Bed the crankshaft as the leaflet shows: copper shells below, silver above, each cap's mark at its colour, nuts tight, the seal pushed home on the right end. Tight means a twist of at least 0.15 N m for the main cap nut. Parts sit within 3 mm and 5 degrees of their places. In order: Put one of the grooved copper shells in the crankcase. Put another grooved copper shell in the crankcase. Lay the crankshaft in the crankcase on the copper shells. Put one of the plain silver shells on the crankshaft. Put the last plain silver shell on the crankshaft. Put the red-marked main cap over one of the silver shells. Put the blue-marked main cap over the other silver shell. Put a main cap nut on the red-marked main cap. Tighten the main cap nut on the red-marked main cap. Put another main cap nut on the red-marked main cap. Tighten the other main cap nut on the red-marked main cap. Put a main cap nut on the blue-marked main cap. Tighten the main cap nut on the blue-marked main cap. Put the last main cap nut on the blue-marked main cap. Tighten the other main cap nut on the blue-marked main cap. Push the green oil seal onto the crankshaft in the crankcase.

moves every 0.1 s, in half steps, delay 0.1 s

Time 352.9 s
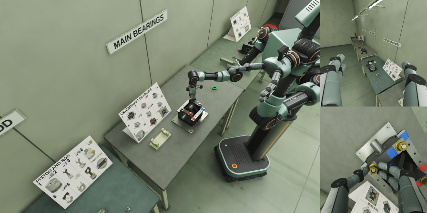C549 R546785508500600500529500404021t500480645i512519646m488519647e624736521 L565609364410517461461506592126t500575645i512426647m488426647e609677378

R502498502500390500500
R502496502502394500500
R502496502500430502500
R504498500500474502500
hold
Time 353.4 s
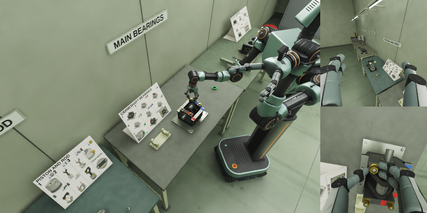C549 R546785508499600500590501456021t500480645i512519646m488519647e625736521 L565609364410517461461506592126t500575645i512426647m488426647e609677378

hold
R502498502500514500500t500503500i500497500m500496500
R502500502500524500500t500505500i500495500m500495500
R500500500500522500500m500495500
R502498500500522500500t500505500i500495500m500496500
